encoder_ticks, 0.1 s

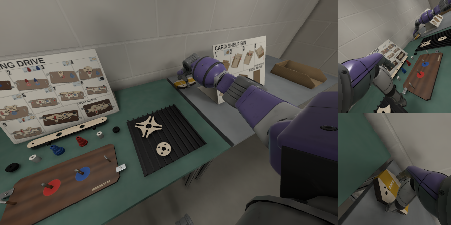R joints 87 48 -48 53 41 -53 1, 665 -512 877, 0 -37 -93, 100 -5 2, 81, tips 15 4 125, 20 102 125, 4 97 125, -12 96 122. L joints 88 110 -66 116 146 -42 -63, 399 359 1033, 24 -24 -94, -67 66 -34, 96, tips 15 10 123, 21 -102 125, 4 -104 125, -13 -104 121. Torso joints 407. Base. Head -34 46. Camera 161 -45 1288, 58 -39 -72, -56 -83 0
3037,2591,1499,2652,2514,1443,2055,81,15,4,125,20,102,125,4,97,125,-12,96,122,3046,3297,1298,3366,3709,1569,1332,96,15,10,123,21,-102,125,4,-104,125,-13,-104,121,407,0,0,2048,1661,2570

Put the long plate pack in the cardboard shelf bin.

3039,2595,1500,2663,2516,1434,2056,65,16,37,121,20,87,128,4,82,124,-12,91,122,3046,3297,1298,3366,3710,1569,1332,96,15,11,124,21,-104,125,4,-104,125,-13,-105,121,407,0,0,2048,1661,2570
